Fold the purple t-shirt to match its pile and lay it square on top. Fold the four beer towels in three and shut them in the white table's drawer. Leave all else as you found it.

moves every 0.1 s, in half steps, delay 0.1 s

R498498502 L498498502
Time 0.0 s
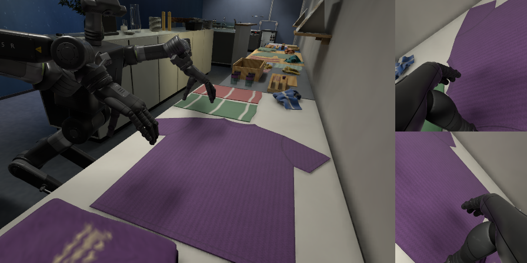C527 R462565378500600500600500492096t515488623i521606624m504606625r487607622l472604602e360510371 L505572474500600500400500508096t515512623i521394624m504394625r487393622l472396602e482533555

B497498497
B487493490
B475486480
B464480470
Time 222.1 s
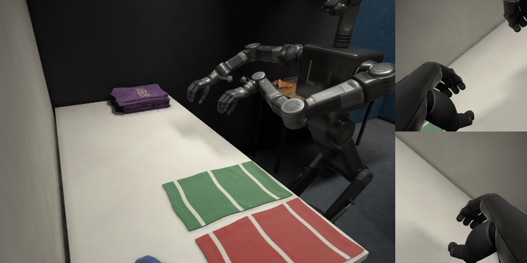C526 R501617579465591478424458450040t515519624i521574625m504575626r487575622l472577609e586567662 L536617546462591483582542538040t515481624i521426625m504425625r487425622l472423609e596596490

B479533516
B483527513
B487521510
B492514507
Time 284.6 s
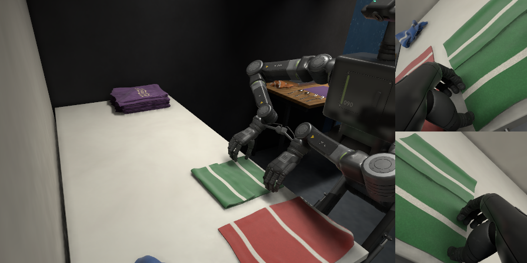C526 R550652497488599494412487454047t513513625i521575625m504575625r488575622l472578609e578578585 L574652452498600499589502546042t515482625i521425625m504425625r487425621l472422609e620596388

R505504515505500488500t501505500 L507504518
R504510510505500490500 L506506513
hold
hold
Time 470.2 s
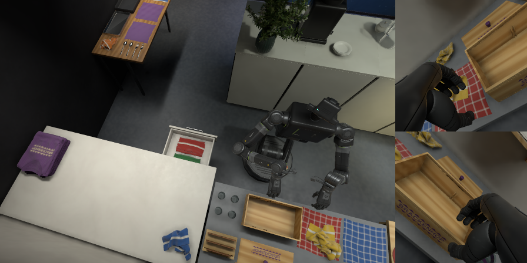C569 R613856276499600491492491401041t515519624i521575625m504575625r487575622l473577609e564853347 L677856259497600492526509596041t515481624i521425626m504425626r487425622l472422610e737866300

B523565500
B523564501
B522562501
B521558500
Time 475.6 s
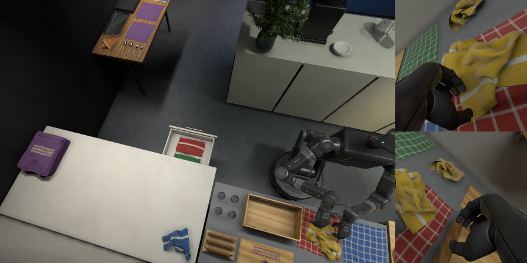C569 R675858233500600494483494402032t515523625i521570625m504570625r487570622l473572609e630854304 L718901214500600498512502599031t515476624i521430625m504430625r487430622l472428609e794877262

L504520500
L502514502
hold
hold
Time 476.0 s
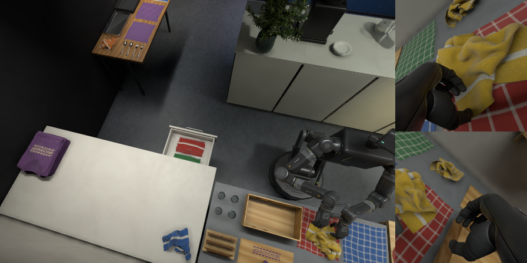C569 R675858233500600494483494402032t515523625i521570625m504570625r487570622l473572609e630854304 L719906214500600498512502599031t515476624i521430625m504430625r487430622l472428609e795878264

hold
L502498500
hold
L502500500
hold
L502502502
L502502502
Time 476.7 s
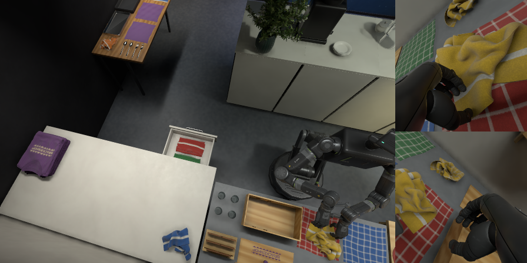C569 R675858233500600494483494402032t515523625i521570625m504570625r487570622l473572609e630854304 L718906213499600498512502599031t515476624i521430625m504430625r487430622l472428609e795878264

hold
L502500500
L502502500
hold
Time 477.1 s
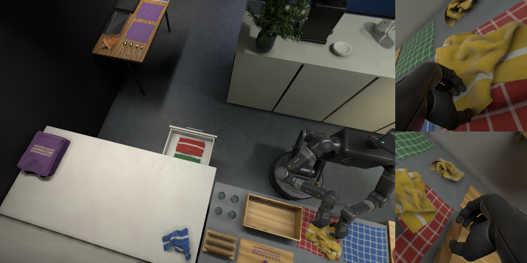C569 R675858233500600494483494402032t515523625i521570625m504570625r487570622l473572609e630854304 L718907213499600498512502599031t515476624i521430625m504430625r487430622l472428609e795878264

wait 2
L502500502t500495500i500504500m500505500r500506500l500505500
hold
Li500504500m500505500r500506500l500505500
L502500500t500496500i500504500m500505500r500506500l500506500
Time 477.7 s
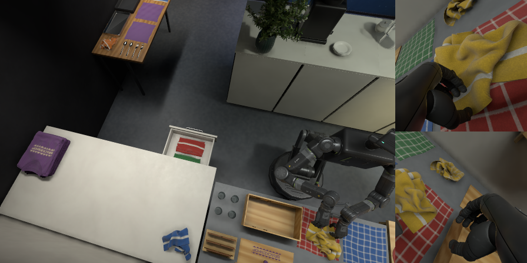C569 R675858233500600494483494402032t515523625i521570625m504570625r487570622l473572609e630854304 L718907214499600498512502599025t515473624i521433625m504434625r487434622l472431609e795878264

Lt500496500i500504500m500505500r500506500l500506500
Lt500496500i500504500m500505500r500506499l500506500
L502500502t500496500i500504500m500505500r500506499l500506500
Lt500496500i500504500m500505500r500506500l500506500
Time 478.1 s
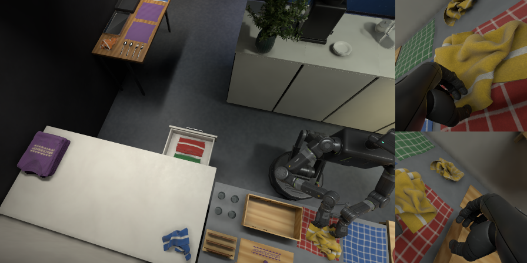C569 R675858233500600494483494402032t515523625i521570625m504570625r487570622l473572609e630854304 L718907213499600498512502599016t515469624i521438625m504439625r487441622l472438610e795878264

Lt500495500i500505500m500505500l500506500
Lt500494500i500505500m500506500r500505500l500506500
Lt500493500i500506500m500506500r500506500l500506500
Lt500498499i500507499m500507499r501506500l500506500
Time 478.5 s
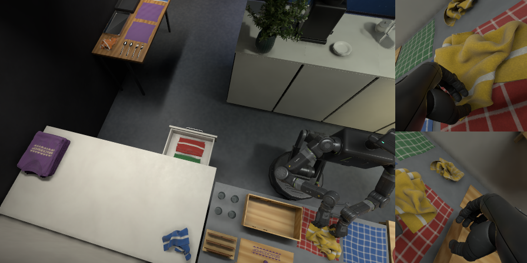C569 R675858233500600494483494402032t515523625i521570625m504570625r487570622l473572609e630854304 L718907213499600497512503599011t515468625i521441626m504443626r487447622l472446610e795878264

Li500507499m500503498
Li500506499
Li500505499
Li500505499
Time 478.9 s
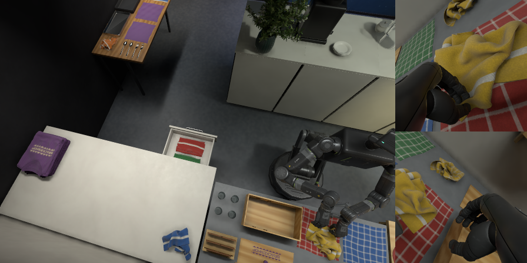C569 R675858233500600494483494402032t515523625i521570625m504570625r487570622l473572609e630854304 L718907213499600497512503599005t514467625i521448626m504446625r488453622l472451610e795878264

Lt501491498i499503499m501502500
Lt503478492i498510495m501506497
Lt504466485i498516492m501509496
Lt505464483i498519491m500510495
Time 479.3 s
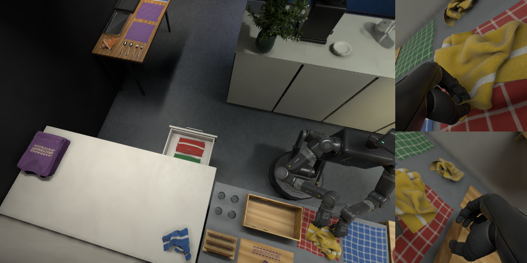C569 R675858233500600494483494402032t515523625i521570625m504570625r487570622l473572609e630854304 L718907213499600498512503599002t514465624i521449625m504447625r488453622l472451610e795878264

hold
hold
Lt505466483i497521490m502509496
Li497522490m502509496
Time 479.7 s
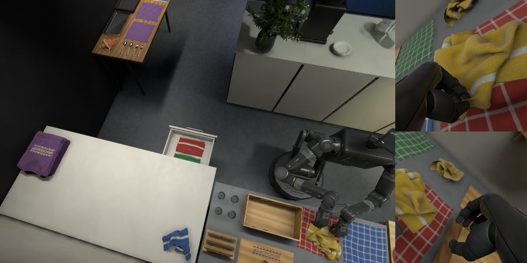C569 R675858233500600494483494402032t515523625i521570625m504570625r487570622l473572609e630854304 L718907214499600498512503599000t514462624i522448626m503449624r488453622l472451610e795878264

hold
Lm501510496
Lt505465482m501510495
hold
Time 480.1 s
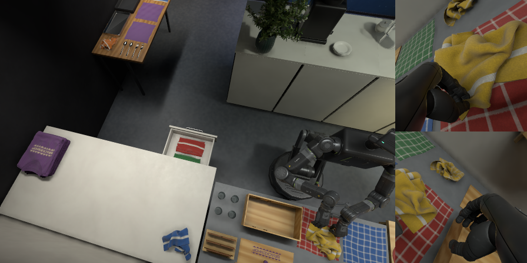C569 R675858233500600494483494402032t515523625i521570625m504570625r487570622l473572609e630854304 L718907213499600497512503599000t515462624i521449626m504449625r488453622l472452610e795878264

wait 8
L504496500
L504492500
L506488501
L506482501500502500500
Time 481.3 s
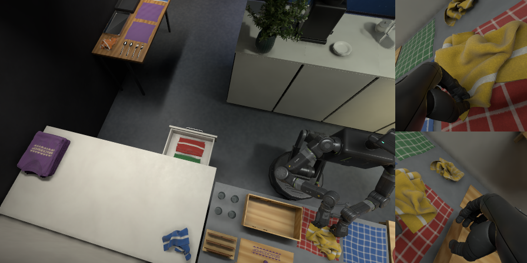C569 R675858233500600494483494402032t515523625i521570625m504570625r487570622l473572609e630854304 L719907213500600498512502599000t515462624i521449626m506449625r488453622l472451610e795878264

L506480501
L504480498
L504484498
L502486500
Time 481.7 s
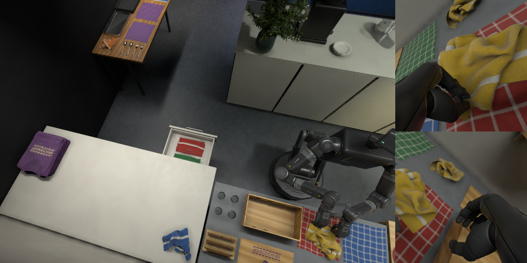C569 R675858233500600494483494402032t515523625i521570625m504570625r487570622l473572609e630854304 L719904213500600498512502599000t515462624i521449626m506449625r488453622l472452610e796878263

hold
L502496502
hold
hold
hold
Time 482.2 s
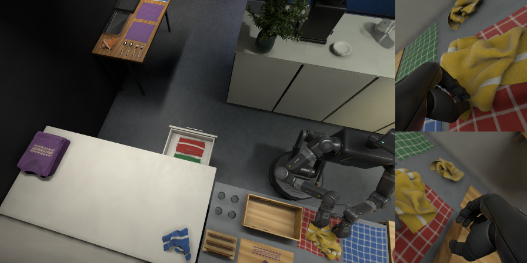C569 R675858233500600494483494402032t515523625i521570625m504570625r487570622l473572609e630854304 L720902213500600498513502599000t515462624i521449626m506449625r488453622l472452610e795877263

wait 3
R506502499 L506498501500504500500
R511506493502502500500 L510498499500508500500
R517510490502504500500 L516496498500512500500
R520512486502504500500 L519496496500516500500
R522520482502506500500 L523496495500518500500
